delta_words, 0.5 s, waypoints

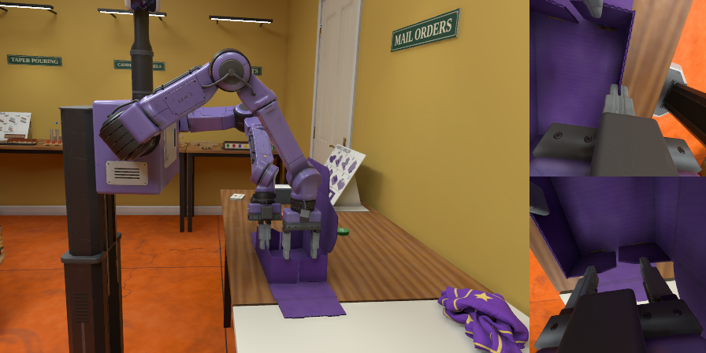R 112 415 1049, 0 100 0, 99 0 17, 66. L 15 430 1140, 4 97 -25, -99 -1 -16, 3. Base. Camera 1306, 1 19 98, 100 -4 0

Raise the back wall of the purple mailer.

R right 2 down 10 away 2 tipaway 0 close 1 L left 3 up 28 away 23 tipaway 1 ccw 1 open 23 B500500500
